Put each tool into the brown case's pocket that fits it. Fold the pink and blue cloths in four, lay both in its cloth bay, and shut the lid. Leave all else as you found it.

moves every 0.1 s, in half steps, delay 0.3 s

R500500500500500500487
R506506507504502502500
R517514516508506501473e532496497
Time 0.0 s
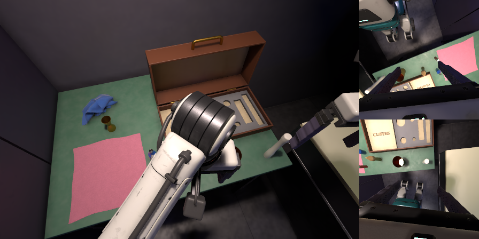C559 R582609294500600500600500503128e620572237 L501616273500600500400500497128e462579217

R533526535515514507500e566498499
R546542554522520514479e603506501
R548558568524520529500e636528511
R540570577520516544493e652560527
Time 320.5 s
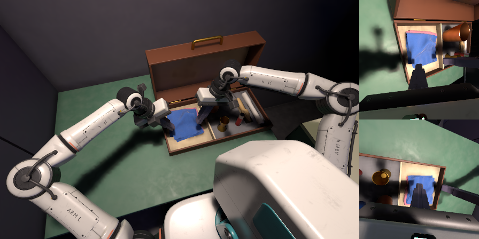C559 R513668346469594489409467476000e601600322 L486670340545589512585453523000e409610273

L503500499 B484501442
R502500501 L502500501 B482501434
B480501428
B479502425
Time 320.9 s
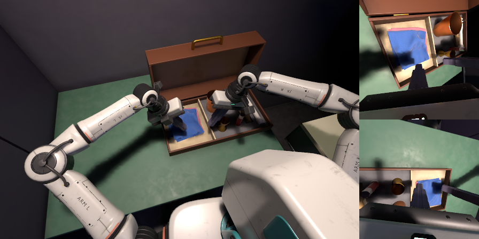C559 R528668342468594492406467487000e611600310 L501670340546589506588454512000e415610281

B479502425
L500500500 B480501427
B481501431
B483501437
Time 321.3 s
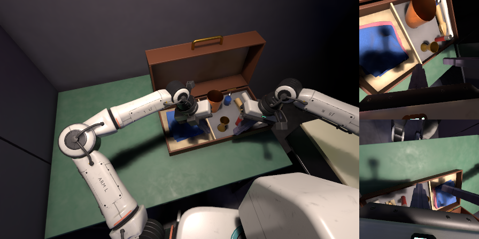C559 R553668331467594500406467508000e627600282 L526670335546589496588454493000e429610296

B485501446
L497500501 B488501457
B492500468
R497500501 B495500481
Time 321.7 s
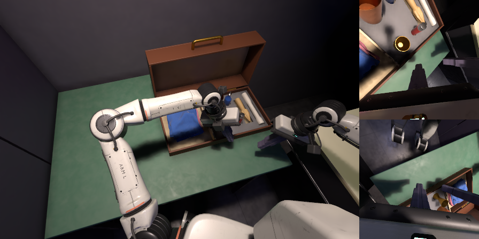C559 R572668318467594506409467525000e636600252 L546670326545589488586454477000e445610308

L499502502
R497500501 L497500501
hold
hold
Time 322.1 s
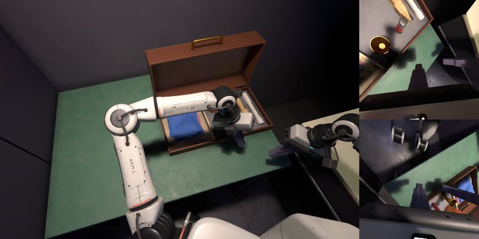C559 R581668310468594509412467534000e638600238 L556670320543589483583454468000e454610312

hold
hold
R501500498501502503500 L496490514506504496510
R503500499503502503500 L491476529516512494509
R503500497 L484458550527520493500
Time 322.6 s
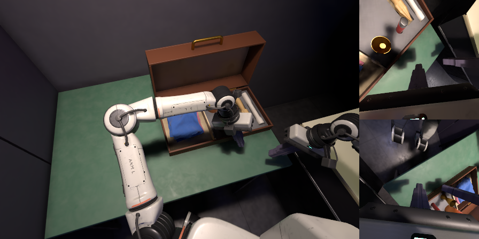C559 R580668310468594509412467534000e637600238 L555670321543589483583454468000e453610312

R503500497501502503500 L477442571536526492512
R505500498 L471430588546530495500
R505502498 L470422596554530498507
R503502497500502500500 L470418600558526502500
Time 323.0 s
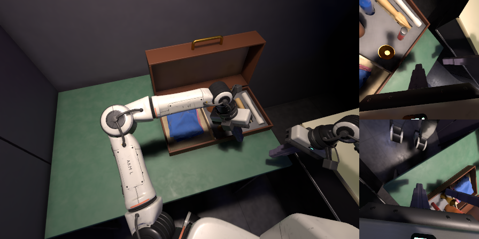C559 R581668309467594510413465534000e639600236 L553665327546588490578455456006e451610311

R503500497 L469416602560520508504e498470484
R503500497499502502500 L471414603562514517500e508460482
R503500497501502503500 L469412602565510525504
R505502498501502503500 L464412602562506537500
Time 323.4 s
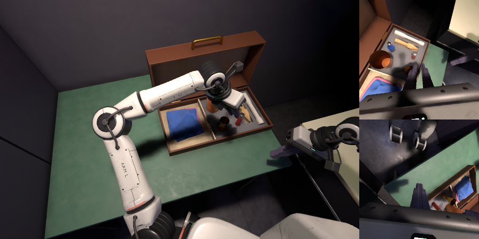C559 R582668309466593511414464535000e640601235 L548651344548587509565472430015e448608308

R503500497 L458412602557502548504
R503502497499502502500 L454412598551500558500
R503500497 L446414594543498566500
R503500497501502503500 L446420585533494568500
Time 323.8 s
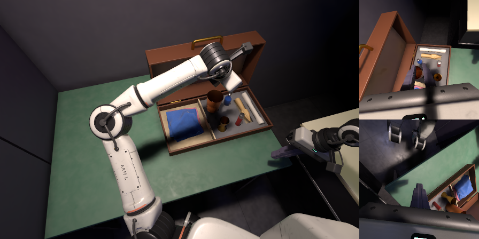C559 R582668308465593512415463537000e641601234 L539630369535580549556524421023e452599305

R503500499 L450430572524492564500
R504500500 L464448550513494548500
R503500499499502502500 L477468531506494531500
R501500498 L488484517503496517500
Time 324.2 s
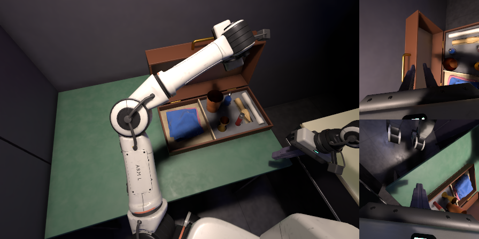C559 R583668308464592513416462538000e642601233 L528611389499569572534568435027e469590303

L498494505503498508500
hold
R500500500
L502500501500500500500
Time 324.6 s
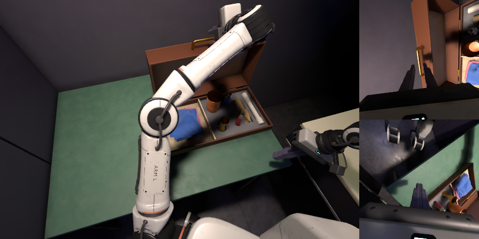C559 R584668308463592513417461539000e643602232 L523603397480562576517578440027e482589302

hold
L500502500
hold
hold
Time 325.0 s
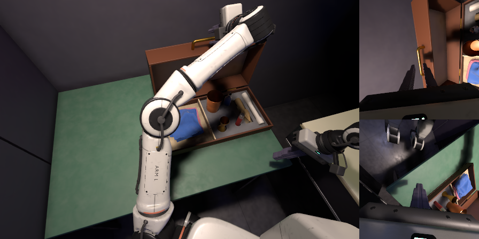C559 R584668307463592513417461539000e643602232 L523603397479561576517579441027e482588302

L498504505
L496512514
L493522525
L491526533
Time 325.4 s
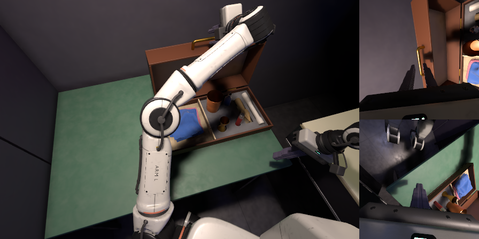C559 R584668307463592513417461539000e643602232 L523603397479562576517579441027e482589302

L490530537
L491528535
L494522528
L496514518
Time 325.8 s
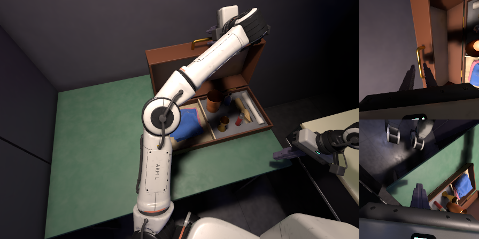C559 R584668307463592513417461539000e643602232 L521607402479562576517579441027e482591304

L499508508
hold
hold
L500498500500500500473
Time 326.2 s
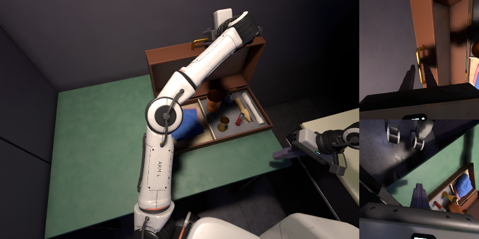C559 R584668307463592513417461539000e643602232 L520612408479562576517579441027e483594307

hold
L500500500
hold
hold
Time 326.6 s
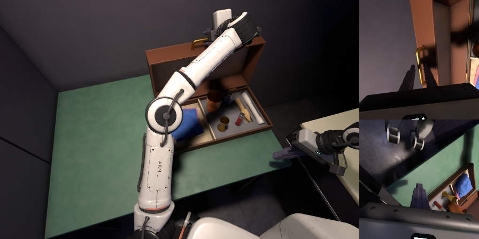C559 R584668307463592513417461539000e643602232 L519612409479562576517579441027e483595307

hold
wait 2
L502490490503500499500
L506486472e485480484
L513484447
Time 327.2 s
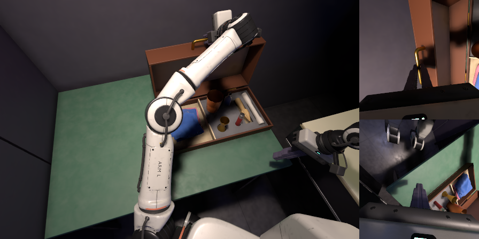C559 R584668307463592513417461539000e643602232 L520613408479562576516578440011e483595307

L520484428501500498500
L524486414
L526494404501500498500
L529504397
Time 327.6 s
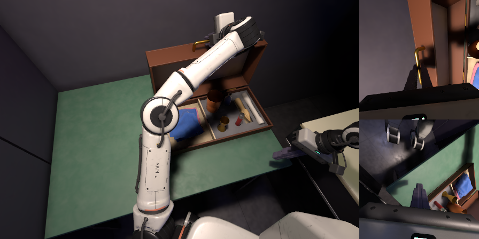C559 R584669308463592513417461539000e643602232 L521612403478561576516579441012e480591304

L530514395501500498500
L530526395501500498500
L529536397
L527546402
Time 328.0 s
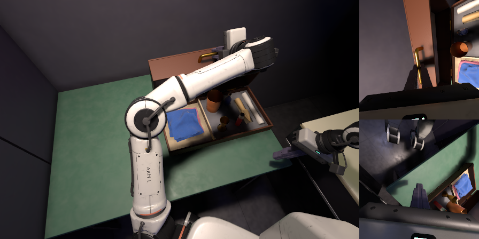C559 R584668308463592513417461539000e643602232 L526612386478560577516580442012e474586299

L526556409499500497500e510488487
L526566413e519490491
L523574420e528496497
L521580428e534502502
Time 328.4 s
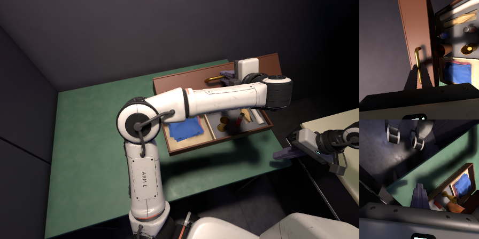C559 R584668308463592513417461539000e643602232 L532620362478558578516581444012e473582296

L520584437498500499500e540506505
L518586447e544512509
L515586456e546514510
L511580466
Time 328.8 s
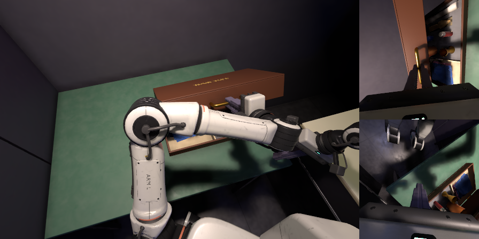C559 R584668307463592513417461539000e643602232 L537635344478557579516582445011e478581294

L509570475
L507562484498500499500
L506552487
L505542494
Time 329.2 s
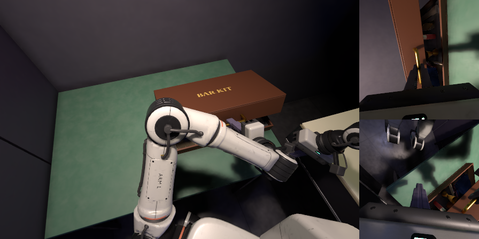C559 R584668307463592513417461539000e643602232 L540650334478557579516582445011e488583295

L503536497
L503530499
L502526501
L504520502
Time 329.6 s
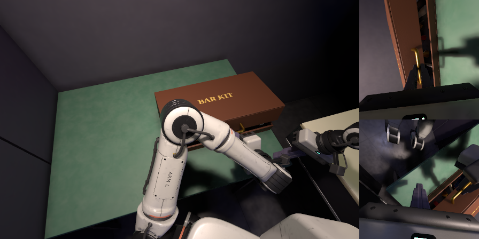C559 R584668307463592513417461539000e643602232 L541663330479557580516582446012e495586297

L503516503
L503514503
L503514503
L503514503
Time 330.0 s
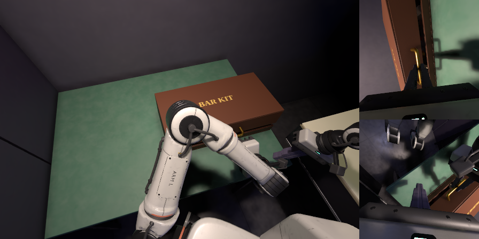C559 R584668307463592513417461539000e643602232 L542668329479557579516582445011e498588298

L503512503
L502510505
L502510505
L502508505
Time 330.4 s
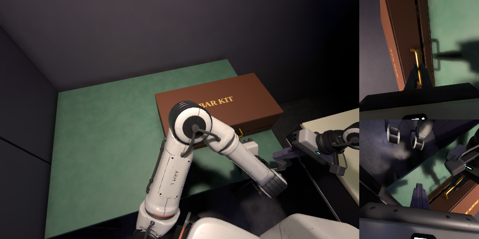C559 R584668307463592513417461539000e643602232 L542670328479557579516582445011e499589299

L502508505
hold
hold
hold
